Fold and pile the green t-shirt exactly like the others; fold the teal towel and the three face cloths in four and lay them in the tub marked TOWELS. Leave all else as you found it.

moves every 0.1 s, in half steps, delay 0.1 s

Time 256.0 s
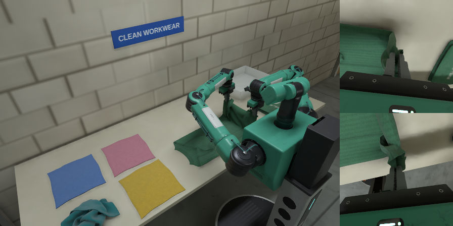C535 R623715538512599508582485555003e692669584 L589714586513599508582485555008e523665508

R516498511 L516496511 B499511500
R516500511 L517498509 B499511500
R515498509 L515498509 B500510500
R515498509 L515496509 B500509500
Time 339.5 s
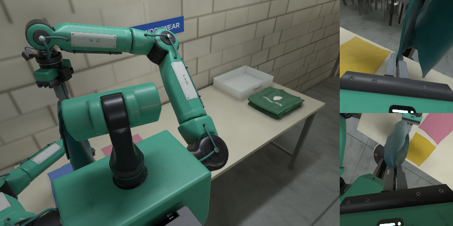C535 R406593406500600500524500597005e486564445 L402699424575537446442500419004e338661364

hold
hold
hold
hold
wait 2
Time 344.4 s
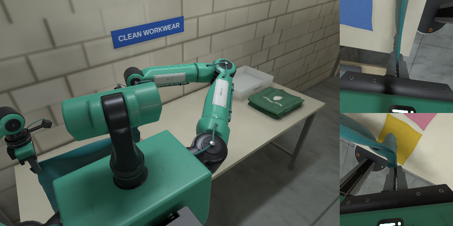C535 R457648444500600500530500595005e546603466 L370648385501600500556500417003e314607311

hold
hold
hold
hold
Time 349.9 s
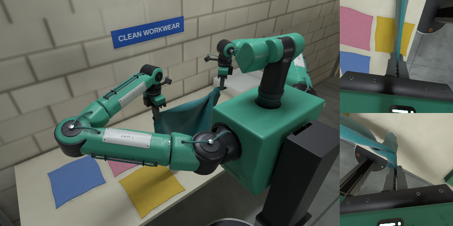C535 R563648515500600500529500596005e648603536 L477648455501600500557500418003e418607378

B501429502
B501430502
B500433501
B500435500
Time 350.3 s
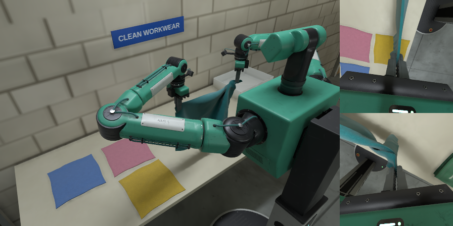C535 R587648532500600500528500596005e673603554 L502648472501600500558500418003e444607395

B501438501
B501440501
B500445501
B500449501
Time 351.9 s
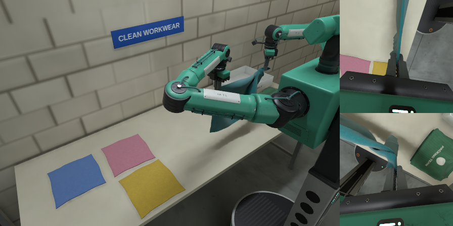C535 R636648566499600500528500596005e725603590 L551648505501600500558500419003e497607429

hold
hold
hold
hold
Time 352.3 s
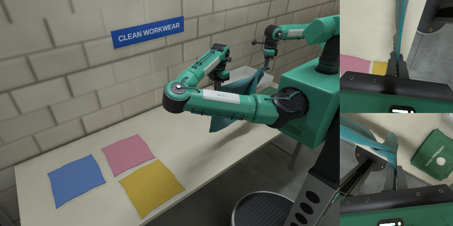C535 R636648565500600500528500596005e725603590 L550648504501600500558500419003e497607429

hold
hold
hold
hold
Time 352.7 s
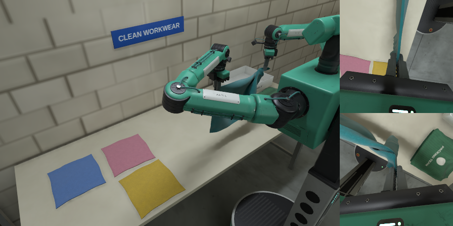C535 R636648565500600500528500596005e725603590 L550648504501600500558500419003e497607429

R500510490 L497510490
R498522481 L494524482
R496532475500502500500 L489532473500500500500
R495536474 L487536470
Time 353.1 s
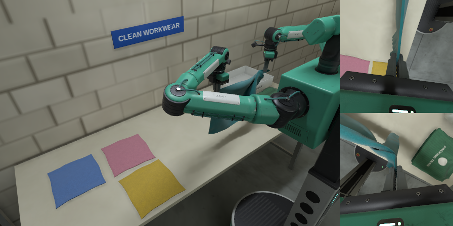C535 R635652563500600500528500596005e724604590 L549652502501600500558500419003e496609427

R495542471 L485542468
R494546469500502500500 L484546467
R495546468 L484544467501502502500
R495544468500502500500e475512507 L486544465
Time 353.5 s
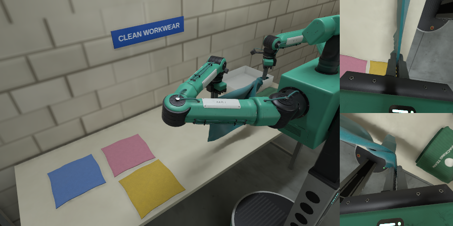C535 R634661557500600500529500596005e720608592 L546661496501600500558500418003e496615418

R495542471e474508505 L487542467
R496538472500502500500 L487538470
R497534477 L488532474498500501500
R498526481 L491526479
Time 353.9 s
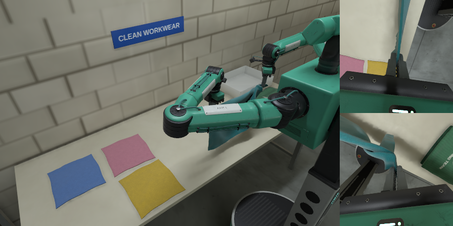C535 R632671551500600500530500596005e714611594 L542671489500600500557500418003e497621407

R501516489 L497514487
hold
hold
R503498500 L503498500
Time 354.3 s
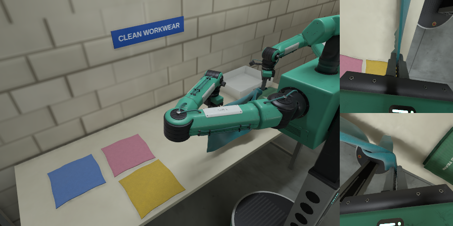C535 R632673549500600500530500596005e713612594 L541673487500600500557500418003e497621405

hold
hold
hold
hold
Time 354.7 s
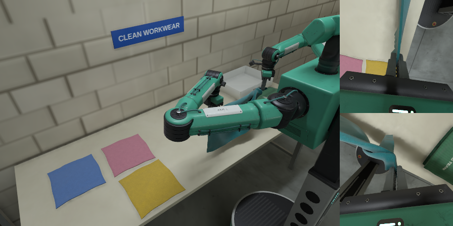C535 R632673549500600500530500596005e713612594 L541673487500600500557500418003e497621406

hold
hold
hold
hold
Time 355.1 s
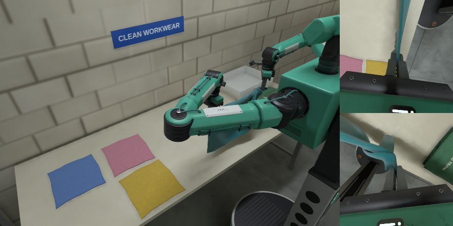C535 R632673549500600500530500596005e713612594 L541673487500600500557500418003e497621406

hold
hold
hold
hold
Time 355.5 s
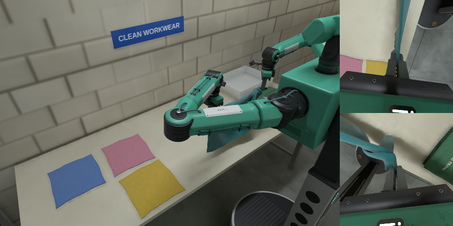C535 R632673549500600500530500596005e713612594 L541673487500600500557500418003e497621406

hold
hold
hold
hold
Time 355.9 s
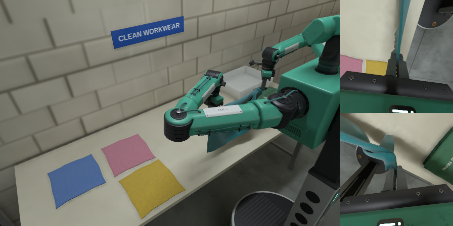C535 R632673549500600500530500596005e713612594 L541673487500600500557500418003e497621406

hold
hold
hold
hold
hold
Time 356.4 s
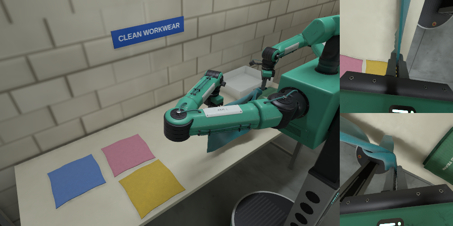C535 R632673549500600500530500596005e713612594 L541673487500600500557500418003e497621406

hold
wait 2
R501500494501498494500 L499498493
R500502490501492489500 L497500490
R497504487503490488500 L495502486
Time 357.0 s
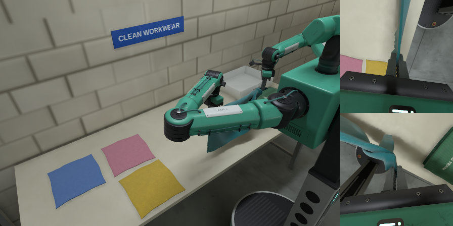C535 R632673549501600500529500596005e711612594 L541673487500600500557500418003e497622405

R496504485502488486500 L495502486
R495504484501486484500 L495500486
R495504484502484483500 L495502484
R495504484504482482500 L494502482
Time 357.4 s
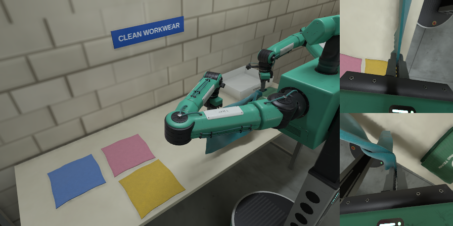C535 R630675546512599501520497598005e702611595 L540674485500600500557500418003e498622402

R495506481502482480500 L494502482
R495506481501482479500 L492502483
R495506481501480479500 L492502483
R494506479503478478500 L492502481
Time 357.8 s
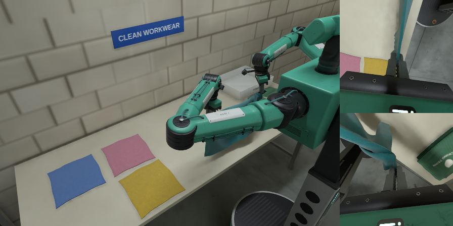C535 R629676543525597505507494600005e689610594 L538675481500600500557500418003e499623397

R494506479503480478500e428494485 L492502481
R494504479503480478500 L492502481
R494504479501478479500 L492502481
R494506482502478480500e432488474 L492504481
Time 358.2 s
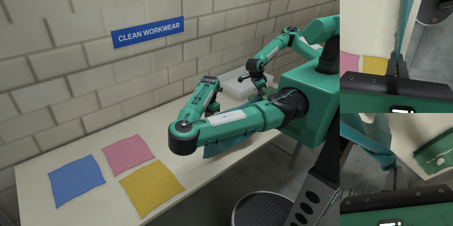C535 R626677539540591511490492599005e674609591 L535676477500600500557500418003e501624391

R495506484504480479500e434468470 L494502482500500500500
R494504482502480480500e438472469 L495502481
R494504482501480482500e443478469 L494502482
R495502484501482482500e441476463 L495502484
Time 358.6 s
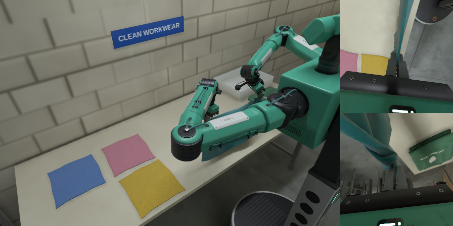C535 R624678535551584519475494597005e660605586 L533677473500600500557500418003e504625385

R496502485501484482500e446484466 L495500486
R496502488502484483500 L495500486
R496504488502486486500 L496500488
R497502490501486489500e464500477 L496500488
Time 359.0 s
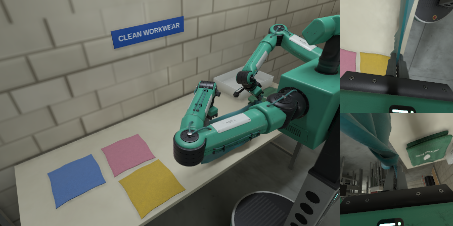C535 R622679532560576526463497593005e648601579 L532678470500600500557500418003e506626381

R498502491501488489500e468490475 L497500490
hold
L502498496
R506498501
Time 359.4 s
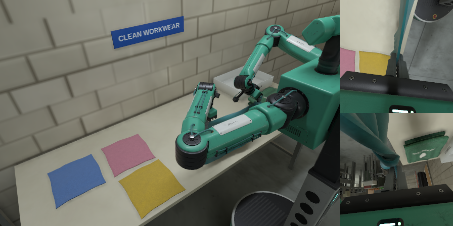C535 R621680530563571531456500590005e642601575 L530679468500600500557500418003e507626379

hold
hold
hold
hold
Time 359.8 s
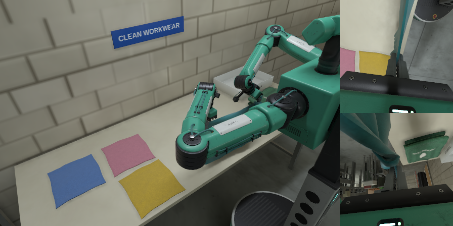C535 R621679531563571531456500590005e643601575 L531678468500600500557500418003e507626379

hold
hold
hold
hold
hold
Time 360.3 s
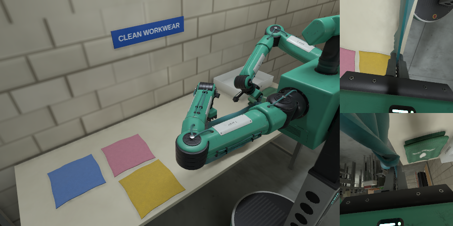C535 R621679530563571531456500590005e643601575 L530678468500600500557500418003e507626379

hold
hold
hold
R497500512502502499500 L496498511
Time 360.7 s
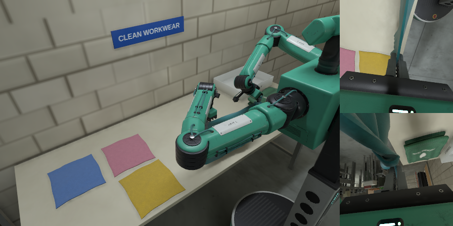C535 R621679530563571531456500590005e643601575 L530678468500600500557500418003e507626379

R488500524502504499500 L487498523
R482502532499508498500 L480500530
R480502536499508498500 L477500536
R478500540500510500500e506502505 L477500538
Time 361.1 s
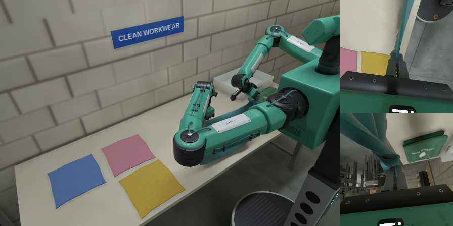C535 R618680534565571528460500592005e644602576 L528679473500600500557500418003e505626383

R476500544501512502500e505500504 L475498540
R473500546501512502500 L472498542
R471500548502512499500 L469500545e486488544
R469502552502514499500 L467500549
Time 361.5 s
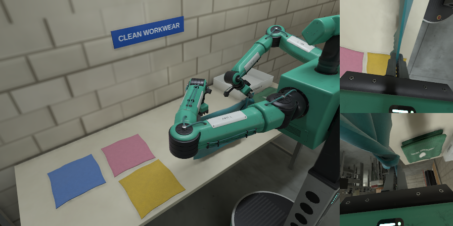C535 R612680543567571523468500595005e645602577 L522679481500600500557500418003e501625391

R469502552500514500500 L467498549
R471502550500514500500 L470498549
R471502548502514499500e490512497 L470498546
R473500546502514499500e489510496 L470500543
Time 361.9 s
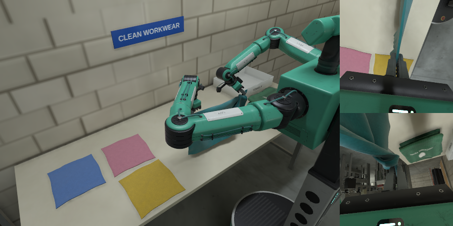C535 R605681554569571516477500597005e646605578 L514679492500600500556499417003e498623400

R473500544501512502500e489512496 L471500540
R476502541501512502500 L474500538
R479502539502512499500e489528499 L477498536
R483500533502510499500e494544505 L480498530
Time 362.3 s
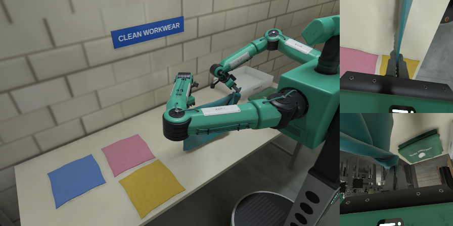C535 R598681563570571509487500599005e644608578 L508680502500600500557499418003e496623409

R488500527501508502500e496536505 L484498525
R497500515501506502500 L491498515
R502500503 L500498503
R506508495502498499500 L505508491
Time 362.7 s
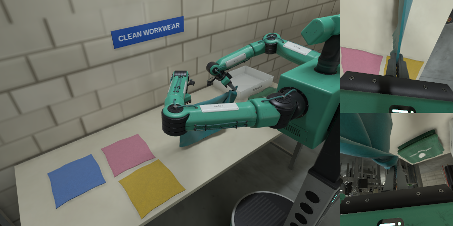C535 R595681569570571505492500600005e644613579 L504680508500600500557500417003e496622414

R510516490502492499500e496524501 L511518484
R511522489500490500500e501530504 L514524482
R514524489500490500500e500524503 L517528479501500502500
R518526484502490499500e499506498 L519528475
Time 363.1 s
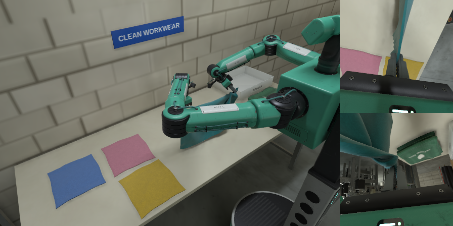C535 R596684567570571509488500599005e644616579 L505684505500600500557500418003e496623412

R519526475503488500500e491488492 L521528471
R521528471504488502500e485476487 L523528467503498500500
R522530470504488502500e485480487 L524530466504498502500
R525530468502488503500e487490490 L526530465502500503500
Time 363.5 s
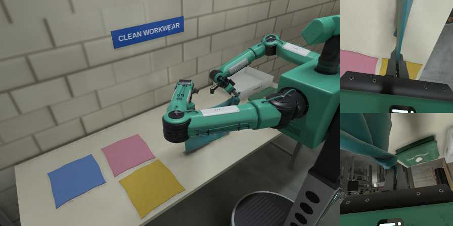C535 R599691563569571516480498598004e643615578 L509690500499600501557501418003e497626407

R527532466502488503500 L527532464502500503500
R529534465504488502500 L529532462504500502500
R529534462504488502500 L529532460505500504500
R531534461504488502500 L528534458
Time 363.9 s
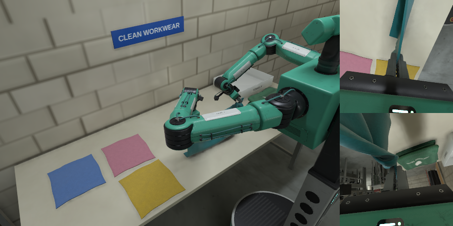C535 R604698556566572523471496596004e641614577 L514698493498600504556505418003e498628400

R531534461504488502500 L529534460504498502500
R531536461504488502500 L531536461504498502500
R529536460504488502500 L529534460504500505500
R531536461506488501500 L529534460504500505500
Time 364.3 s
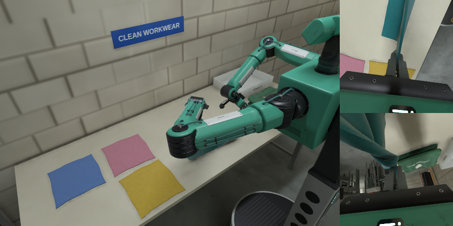C535 R609706548563572530463493593004e639618576 L520706484496600507557508418003e501630392

R529536462506490501500 L529534462504500502500
R529536462504490502500 L527532464504500502500
R527536464505490504500e475520481 L526532465504500502500
R527534464504492502500 L524530466504500502500e510500480
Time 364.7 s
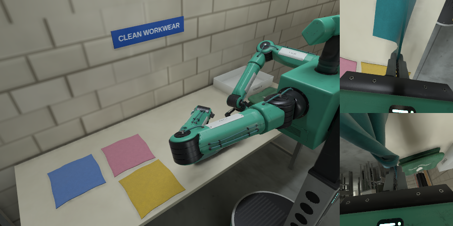C535 R615714539559571538456489589004e635623573 L525714476494599509556511418003e503631386

R526532465504492502500 L525530468505500504500
R528532468504492502500e489540489 L524528469
R524526469504494502500e489534489 L521524471502500503500
R524528472504494502500 L520524474502500503500
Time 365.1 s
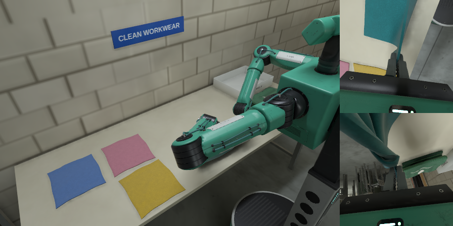C535 R620721532556571543451486586004e631629570 L530720469492599512556514418003e505631381

R522526476 L519522475
R518522478503494500500 L516518478502498503500
R517518479 L515516481
R511510489 L510510487503500500500
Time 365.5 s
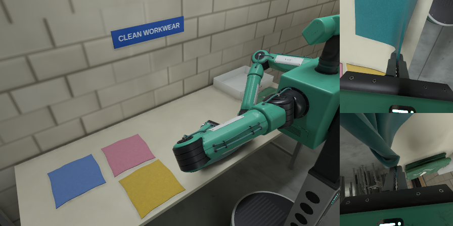C535 R624727526554570547448483584004e628635567 L533726464490599514556517419003e507631379

R506504495501498502500 L505502496
R503500500
hold
hold
